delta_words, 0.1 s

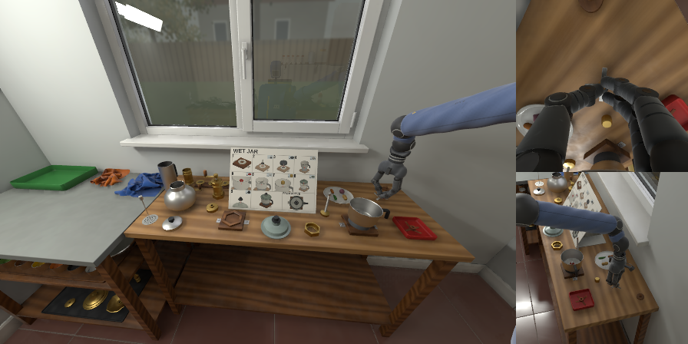R 630 525 711, 0 100 0, 57 0 -83, 0, tips 0 -8 175, 15 7 176, -15 11 178. Base. Camera 577, 0 49 87, 100 1 0

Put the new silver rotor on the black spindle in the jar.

R left 1 up 15 near 1t500504498i500498499m500493497 B500500500
